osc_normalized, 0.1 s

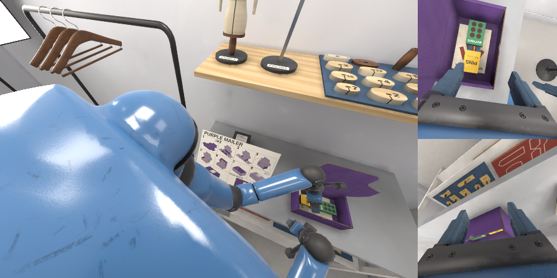R 443 -115 935, 40 7 -91, -17 99 0, 73. L 576 -78 1002, 28 -42 -86, -83 -55 0, 85. Base. Head 54 52. Camera 75 61 1682, 36 51 -78, 81 -58 0

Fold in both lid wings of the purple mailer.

[0.000, 0.000, 0.000, 0.000, 0.000, 0.000, -0.83, 0.000, 0.000, 0.000, 0.000, 0.000, 0.000, -0.80, 0.000, 0.000, 0.000, 0.000, 0.000]
